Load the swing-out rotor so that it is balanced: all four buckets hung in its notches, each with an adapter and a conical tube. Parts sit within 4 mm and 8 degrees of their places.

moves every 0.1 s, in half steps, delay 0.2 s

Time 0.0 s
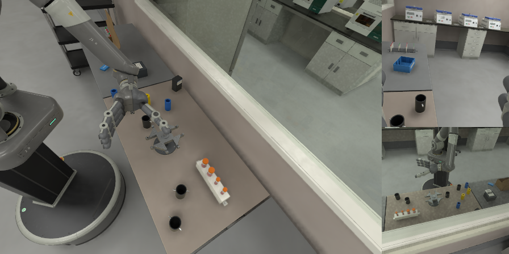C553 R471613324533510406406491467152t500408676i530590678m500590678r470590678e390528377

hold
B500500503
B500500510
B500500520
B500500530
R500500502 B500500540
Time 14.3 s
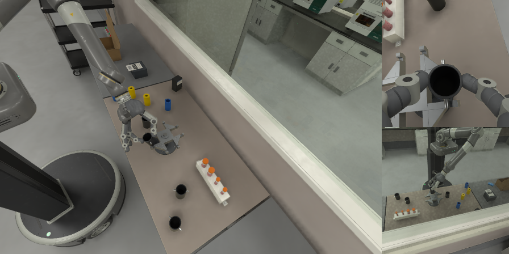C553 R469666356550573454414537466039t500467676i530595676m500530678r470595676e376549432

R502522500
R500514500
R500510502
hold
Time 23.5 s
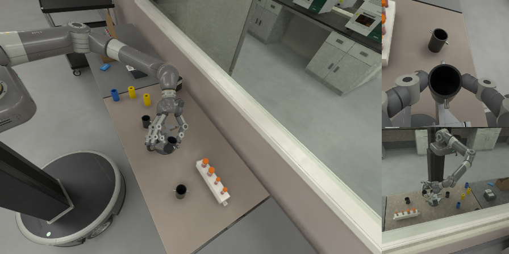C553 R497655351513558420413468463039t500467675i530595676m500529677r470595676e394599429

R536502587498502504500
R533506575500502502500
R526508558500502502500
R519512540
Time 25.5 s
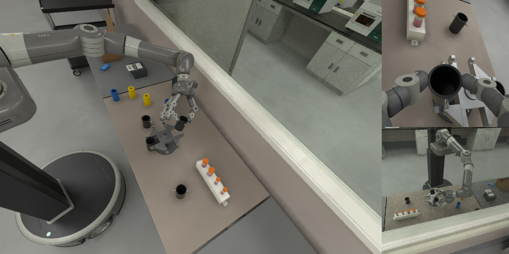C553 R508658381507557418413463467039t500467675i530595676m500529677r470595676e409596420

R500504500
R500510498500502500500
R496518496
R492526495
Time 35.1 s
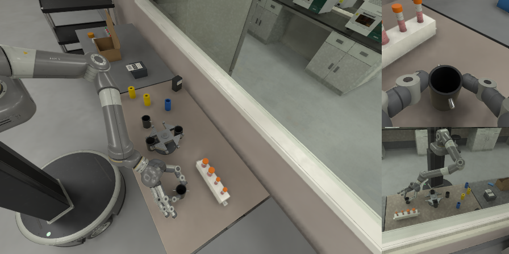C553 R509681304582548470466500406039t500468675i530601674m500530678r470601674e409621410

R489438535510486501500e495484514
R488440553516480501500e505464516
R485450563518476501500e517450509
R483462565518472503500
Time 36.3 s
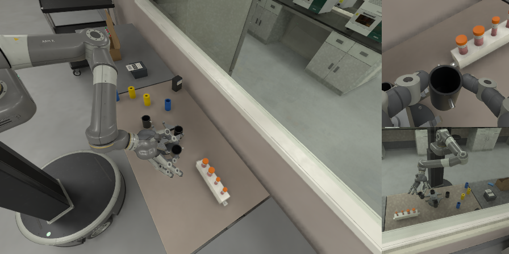C553 R501658339580556524508529405039t500468675i530600674m500530678r470600674e415597414

R497500514
hold
R500498502500498502500
hold
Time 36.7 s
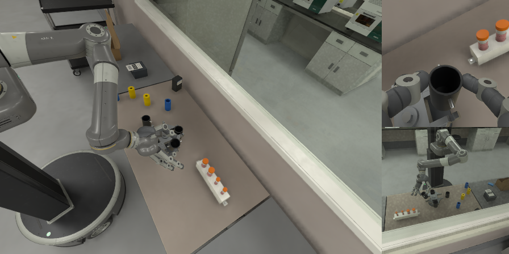C553 R499658344576556533515535407039t500468675i530600674m500530678r470600674e418592412

hold
R500500500
hold
R500500500
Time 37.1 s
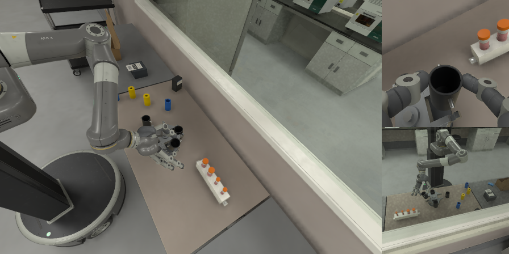C553 R499658345575556534516535408039t500468675i530600674m500530678r470600674e418592412

hold
R500502500500498500500
R498506500500494500500
R498514502502494500500
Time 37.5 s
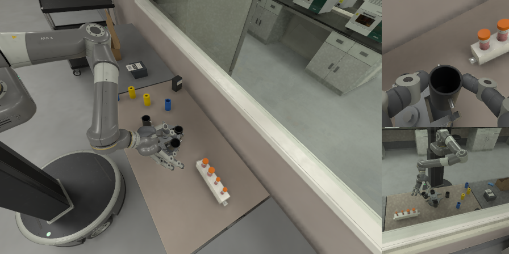C553 R499658345575556534516535408039t500468675i530600674m500530678r470600674e418592412

R496522506
R493528510
R491536513
R491542513
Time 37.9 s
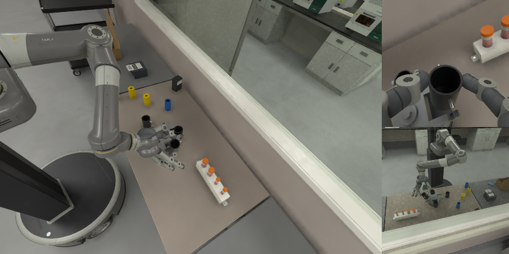C553 R499661345574556537519535408039t500468675i530600674m500530678r470600674e420593410

R493544514
R493538510
R496530504
R498522500
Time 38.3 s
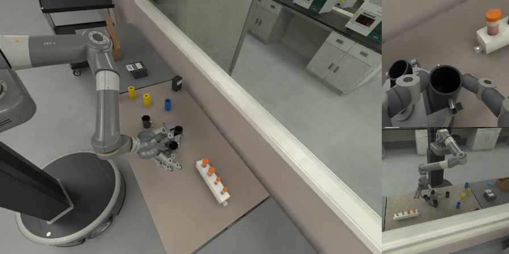C553 R497670348574556537519535408039t500468675i530600674m500530678r470600674e417598412

R500514500
R500506500
hold
hold
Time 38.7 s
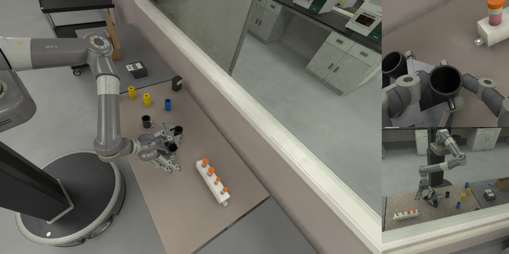C553 R497675349574556537519536408039t500468675i530600674m500530678r470600674e417602411

R500502500
hold
hold
hold
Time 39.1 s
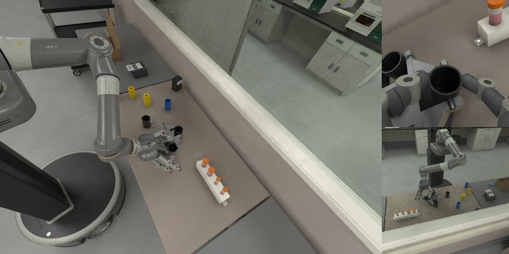C553 R497675349574556537519535408039t500468675i530600674m500530678r470600674e417602411

hold
hold
hold
hold
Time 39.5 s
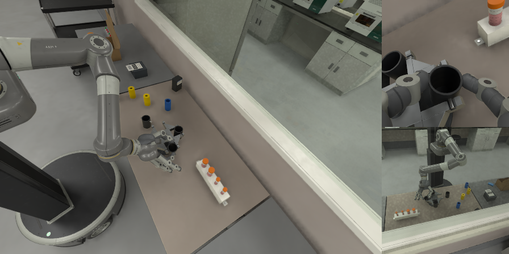C553 R497675349574556537519535408039t500468675i530600674m500530678r470600674e417602411

hold
hold
R500500500
hold
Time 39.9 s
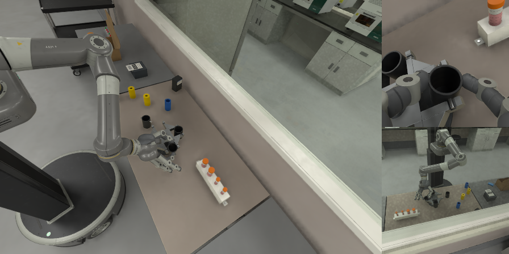C553 R497675349574556537519535408039t500468675i530600674m500530678r470600674e417602411

hold
hold
hold
hold
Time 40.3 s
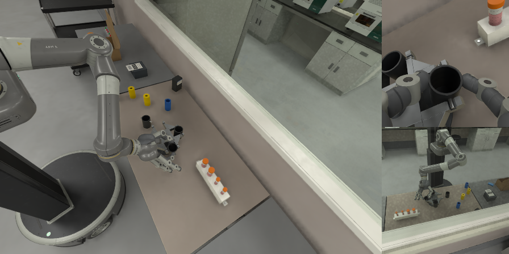C553 R497675349574556537519535408039t500468675i530600674m500530678r470600674e417602411

hold
hold
Rt500509498i500499500m500484496r500499500
Rt500503499m500494499
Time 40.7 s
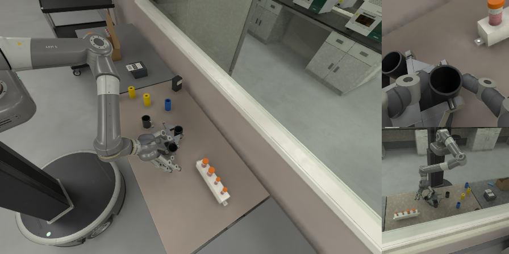C553 R497675349574556537519535408039t500468675i530600674m500530678r470600674e416602411

R500502500t500499500i500501500m500501500r500501500
Rt500498500i500501500m500502500r500501500
Rt500497500m500503500
Rm500503500
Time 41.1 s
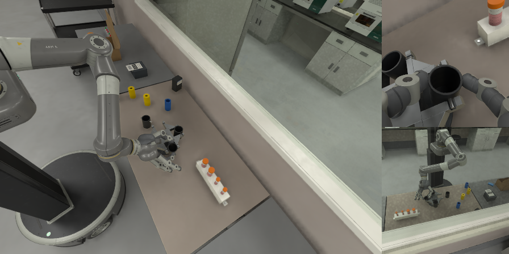C553 R497675349574556537519535408041t500467676i530600674m500531678r470600674e416602411

Rt500498500
hold
Rt500499500
R500498500
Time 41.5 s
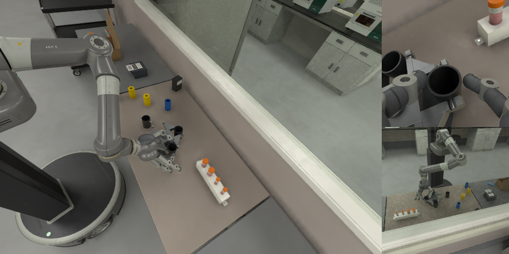C553 R497676349574556537519535408047t500464676i530600675m500534678r470600675e416602411

R500496500
R500496500
R500494500i500503498r500503498
R500486500i500512492r500512492
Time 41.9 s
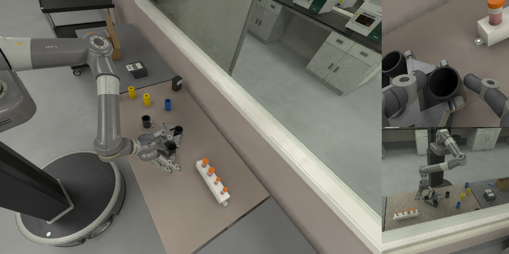C553 R497675349574556537519535408049t500463676i530600675m500535678r470600675e416602411

R496476502498500500500t500496500i500518488m500504500r500518488
R481464507496502500500t500495500i500518487m500505500r500518487
R463454511494506500500i500513490r500513490
R438458522492512499500i500508493r500508493
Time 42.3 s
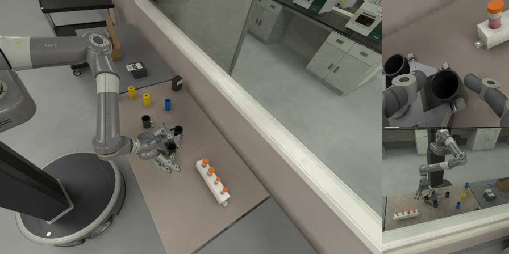C553 R496672349574556536519535408050t500463676i530610668m500535678r470610668e416600412

R421468532488518501500
R423482540488518503500m500501500e382476582
R431492543488518503500e375474569
R438500546488518503500i500501499r500501499e353484565
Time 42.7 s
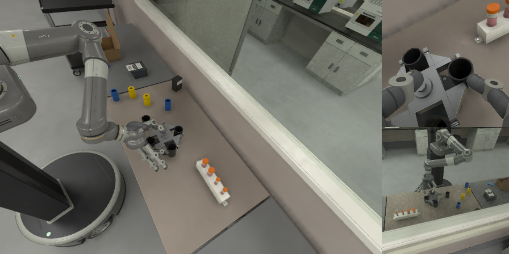C553 R484664353577559526510529405058t500459676i530623658m500539678r470623658e401595425

R444504552486518503500e342482553
R450506558486518503500e337474538
R457510561488518505500
R463514569487520507500e355462507
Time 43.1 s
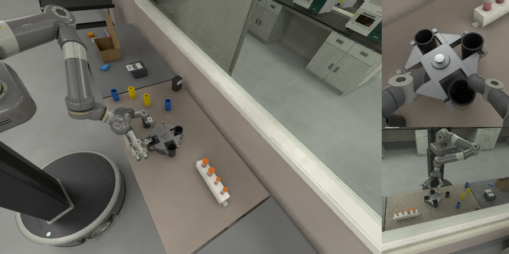C553 R469663363578562509497519402058t500458676i530624657m500540678r470624657e370590439

R468516576487520507500e362474496
R476520580488520505500e392470490
R484522583488518505500
R490524577490516505500
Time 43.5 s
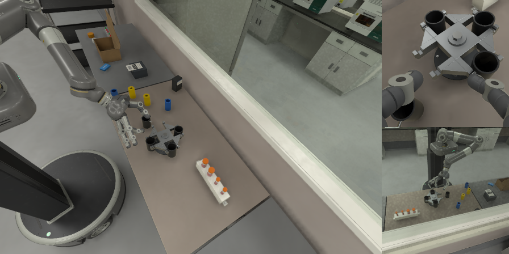C553 R460665377575565493482510402059t500458676i530625657m500540678r470625657e338584441

R497524566492512505500
R501522546494508504500
R500520526498506502500
R499512512
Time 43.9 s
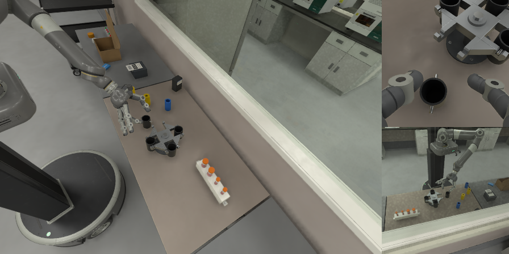C553 R458671393571567478470501405059t500458676i530625657m500540678r470625657e333569439

hold
hold
hold
hold
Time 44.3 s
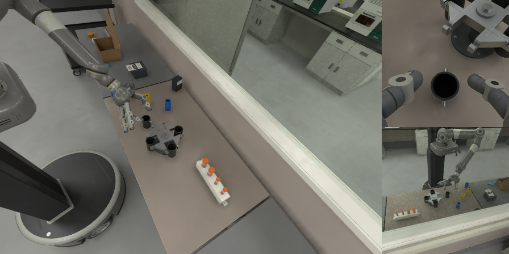C553 R457673396570567476468500405059t500458676i530625657m500540678r470625657e335567439

hold
R502500498
hold
hold
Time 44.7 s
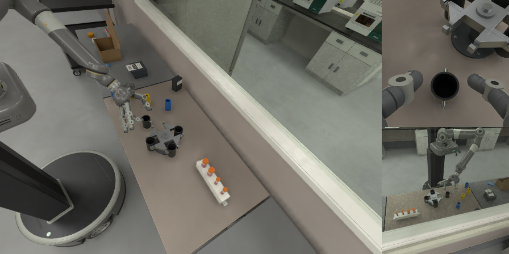C553 R457673396570567476468500405059t500458676i530625657m500540678r470625657e335567440

hold
hold
hold
R500516498
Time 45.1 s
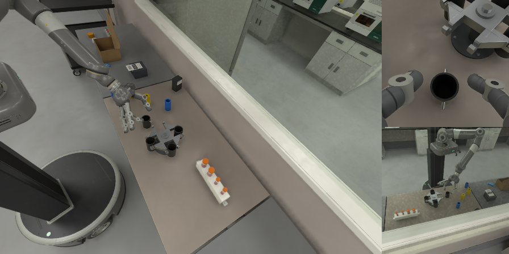C553 R458673396570567476468500405059t500458676i530625657m500540678r470625657e335567440

R500530498498502500500t500503500m500497500
R500534498i500499501m500495499r500499501
R500530498i500500501m500497500r500500501
R500520500t500505500m500495500
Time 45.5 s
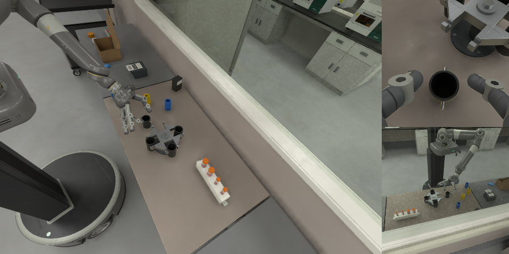C553 R458676396570567475467499406058t500459676i530625657m500540678r470625657e336570440

R500512500
R500506500t500505500m500496500
Rt500505500i500501499m500496500r500501499
R500502500m500496500
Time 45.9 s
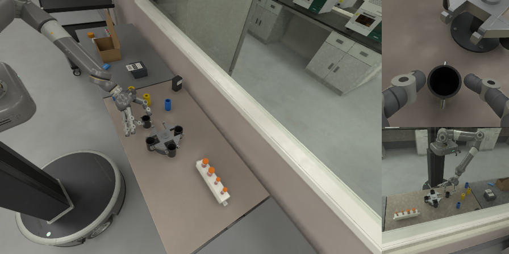C553 R458681396570567475467499406048t500463676i530624658m500534678r470624658e336575440

Rt500504500m500496500
R500500500t500502499
Rt500507498i500499501m500489497r500498501
Rt500512497i500494505m500481494r500494505
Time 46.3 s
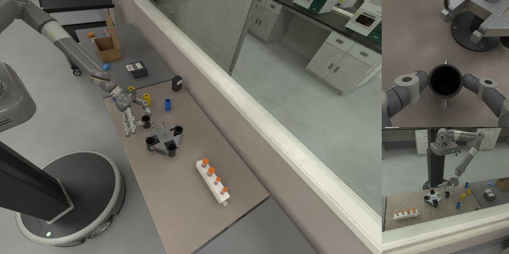C553 R458682396570567475467499406042t500466676i530623659m500532678r470623659e336576440

Rt500513497i500491507m500480494r500492507
Rt500514497i500491507m500480494r500493505
Ri500492506r500494504
Ri500492505m500479494r500495503
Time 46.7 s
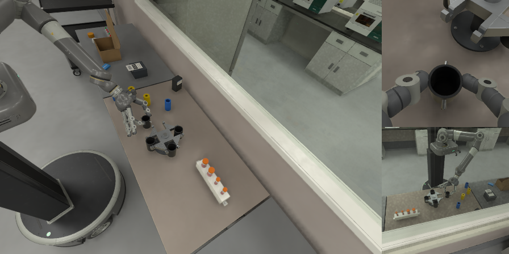C553 R458682396570567475467499406039t500468675i530618663m500530678r470616665e336575440

Ri500492505r500493504
Ri500493504r500492505
Ri500492504r500492504
Ri500493504r500493504
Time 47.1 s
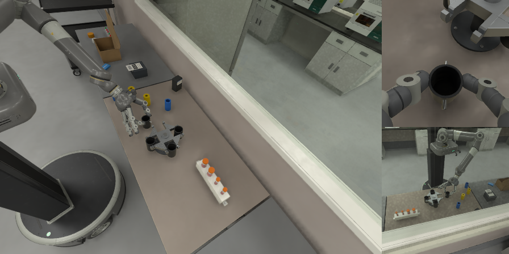C553 R458682396570567475467499406039t500468676i530608670m500530678r470608669e336575440

Rt500513496i500493503
Ri500494503r500495502
hold
hold
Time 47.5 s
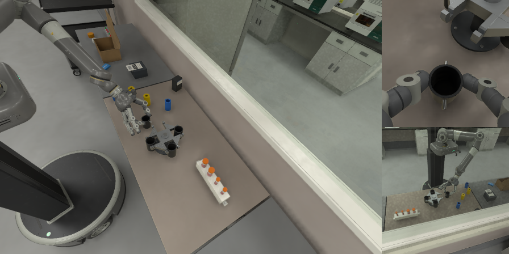C553 R458682396570567475467499406039t500468676i530600674m500530678r470600674e336575440

Ri500498501r500498501
hold
hold
hold
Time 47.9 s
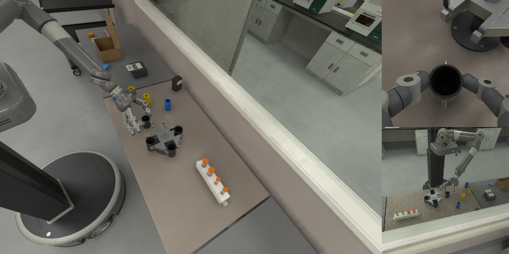C553 R458682396570567475467499406039t500468676i530596676m500530678r470596676e336575440

hold
R500484500
R500468500500498500500
R502450498498492500500
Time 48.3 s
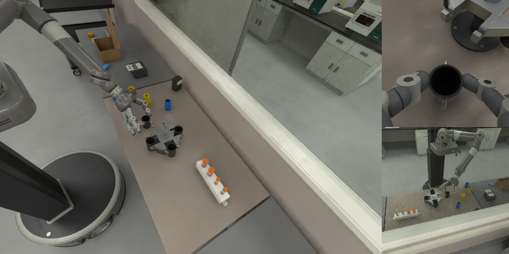C553 R458682396570567475467499406039t500468676i530595676m500530678r470595677e336575440

R504440494494486502500
R509442493492478503500
R511450491488472503500
R513458491486468501500
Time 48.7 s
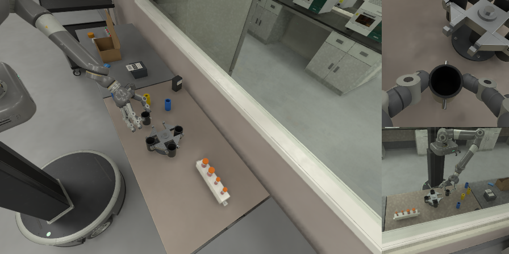C553 R458672395571567477472497404039t500468676i530595676m500530678r470595677e333569440

R513468493488468501500
R513474491488468501500
R515480489488470499500
R515482489486470497500
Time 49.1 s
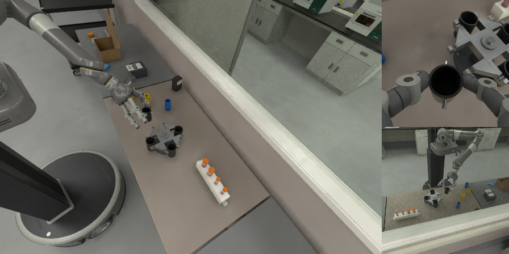C553 R461663394574567488496487401039t500468676i530595676m500530678r470594677e328576439

R515484491486468497500
R517488489488468497500e515578493
R519490487488468497500
R519492485486468497500e538548499
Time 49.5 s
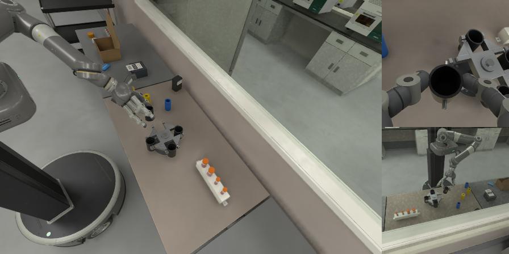C553 R464659392576565499519477405039t500468676i530595676m500530678r470594677e327591438

R521494486488470495500e552526502
R523498486490474495500e554524502
R521502488492478495500e550526498
R519504487496484498500e546518499
